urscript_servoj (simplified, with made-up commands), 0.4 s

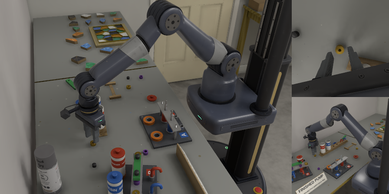R joints -12 57 60 0 63 -18, 625 116 39, 0 0 -100, 50 -87 0, 35. Torso joints 420. Base. Camera 702 975 808, -25 -78 -57, -96 30 2
servoj([-0.2012, 1.0000, 1.0451, 0.0014, 1.0948, -0.3221])
rq_move(175)
set_torso([0.420])
set_base([0.000, 0.000, 0.0000])

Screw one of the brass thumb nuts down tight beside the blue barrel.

servoj([-0.2028, 1.0004, 1.0510, 0.0013, 1.0889, -0.3207])
